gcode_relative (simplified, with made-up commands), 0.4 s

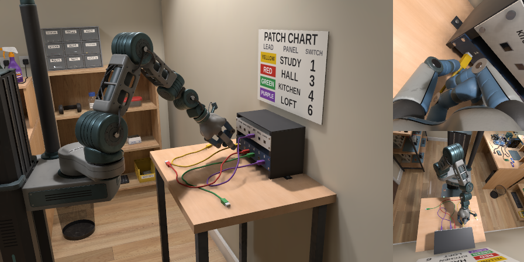R 600 91 904, 65 7 -75, 12 -99 1, 3, tips 0 -9 158, -15 0 129, 0 12 158, 23 0 97. Base. Camera 234 -1149 1372, 18 94 -30, 98 -20 -4

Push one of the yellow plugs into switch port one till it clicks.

G91 G1 X6.9 Y0.6 Z0.2 A0.0 B0.2 C0.1 S0.0
M100 (thumb) 0.0 4.9 -3.8
M100 (middle) 0.0 -7.8 -4.5
